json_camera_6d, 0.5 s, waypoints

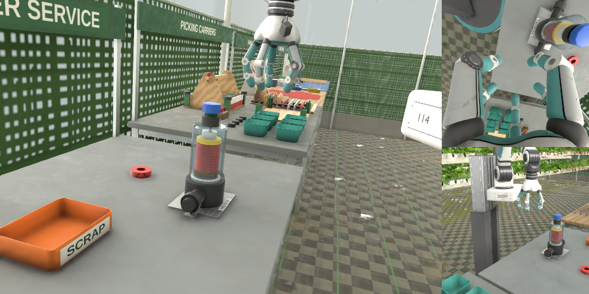R 120 -150 839, -9 96 26, -59 -27 77, 79, tips 0 -50 147, 44 -14 147, 27 38 147, -27 38 147, -44 -14 147. Base. Camera 353, 9 -96 -27
{"arm": {"position": [0.120, -0.150, 0.839], "rotation": [-0.805, 0.086, -0.586, -0.586, -0.266, 0.766], "gripper": 0.079, "thumb": [0.000, -0.050, 0.147], "index": [0.044, -0.014, 0.147], "middle": [0.027, 0.038, 0.147], "ring": [-0.027, 0.038, 0.147], "little": [-0.044, -0.014, 0.147]}, "base": [0.000, 0.000, 0.000]}

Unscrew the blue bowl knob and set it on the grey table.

{"arm": {"position": [0.072, -0.147, 0.814], "rotation": [-0.961, -0.158, 0.227, 0.260, -0.237, 0.936], "gripper": 0.074, "thumb": [0.000, -0.045, 0.147], "index": [0.043, -0.014, 0.147], "middle": [0.026, 0.036, 0.147], "ring": [-0.026, 0.036, 0.147], "little": [-0.043, -0.014, 0.147]}, "base": [0.000, 0.000, 0.000]}
